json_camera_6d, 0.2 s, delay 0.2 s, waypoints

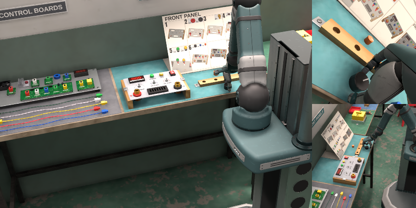R 341 -90 2058, 12 82 56, -9 -55 83, 29, tips 15 16 124, 15 78 125, 7 43 74. Base. Camera 1117, -6 -83 -56
{"arm": {"position": [0.341, -0.090, 2.058], "rotation": [-0.988, 0.152, -0.003, -0.088, -0.555, 0.828], "gripper": 0.029, "thumb": [0.015, 0.016, 0.124], "index": [0.015, 0.078, 0.125], "middle": [0.007, 0.043, 0.074]}, "base": [0.000, 0.000, 0.000]}

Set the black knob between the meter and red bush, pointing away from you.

{"arm": {"position": [0.341, -0.089, 2.059], "rotation": [-0.997, 0.065, 0.033, -0.009, -0.556, 0.831], "gripper": 0.030, "thumb": [0.016, 0.016, 0.124], "index": [0.015, 0.078, 0.125], "middle": [0.007, 0.044, 0.073]}, "base": [-0.001, 0.000, 0.000]}
